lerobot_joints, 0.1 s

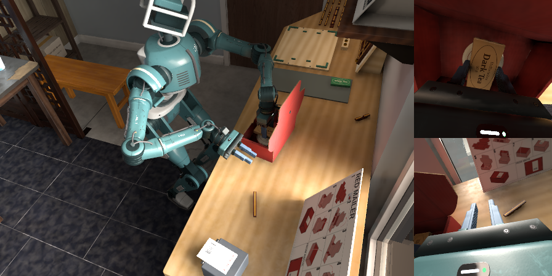R joints 72 62 -87 123 3 -62 87, 565 -242 134, 95 -1 -30, -1 -100 1, 26. L joints 84 7 -84 71 79 -91 62, 525 -9 51, 6 0 -100, -1 -100 -1, 57. Torso joints 306. Base. Camera 955 -978 1145, -43 53 -73, 83 54 -10
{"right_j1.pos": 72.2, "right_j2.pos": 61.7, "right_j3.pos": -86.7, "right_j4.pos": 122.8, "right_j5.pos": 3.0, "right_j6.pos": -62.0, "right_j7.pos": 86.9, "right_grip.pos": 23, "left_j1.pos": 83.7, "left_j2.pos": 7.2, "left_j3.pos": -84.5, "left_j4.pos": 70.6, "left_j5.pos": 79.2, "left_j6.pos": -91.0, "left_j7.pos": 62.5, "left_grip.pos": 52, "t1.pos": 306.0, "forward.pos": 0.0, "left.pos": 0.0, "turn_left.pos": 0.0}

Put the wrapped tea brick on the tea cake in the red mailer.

{"right_j1.pos": 72.3, "right_j2.pos": 61.7, "right_j3.pos": -86.6, "right_j4.pos": 122.8, "right_j5.pos": 3.1, "right_j6.pos": -62.0, "right_j7.pos": 86.8, "right_grip.pos": 23, "left_j1.pos": 82.6, "left_j2.pos": 7.3, "left_j3.pos": -85.5, "left_j4.pos": 70.5, "left_j5.pos": 78.7, "left_j6.pos": -89.3, "left_j7.pos": 62.3, "left_grip.pos": 39, "t1.pos": 305.1, "forward.pos": 0.2, "left.pos": 0.0, "turn_left.pos": 0.0}
